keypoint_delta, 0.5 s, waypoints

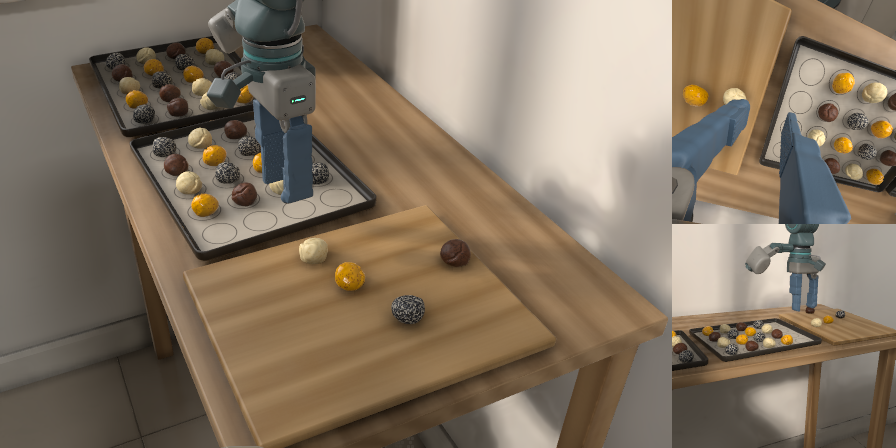R -70 467 736, -1 100 0, -49 0 87, 43. Camera 555, 0 59 80, 100 0 0

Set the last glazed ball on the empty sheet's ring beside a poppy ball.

R576520398501500501501500501
